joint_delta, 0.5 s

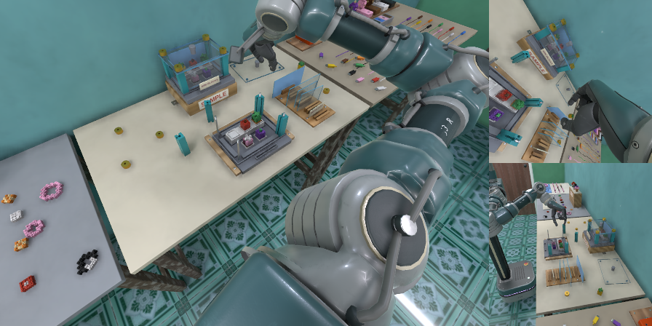R joints 111 99 -92 126 56 -89 24, 398 -472 237, -8 -46 -89, 98 -18 1, 18, tips 15 24 124, 15 70 126, 6 44 74, -10 40 66, -22 39 60. Torso joints 613. Base. Head -48 57. Camera 98 -56 541, 37 -40 -84, -74 -67 0

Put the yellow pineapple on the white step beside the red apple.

R500500500500500500500499t500500500i500500500m500500500r500500500l500500500 B488427500 E500500
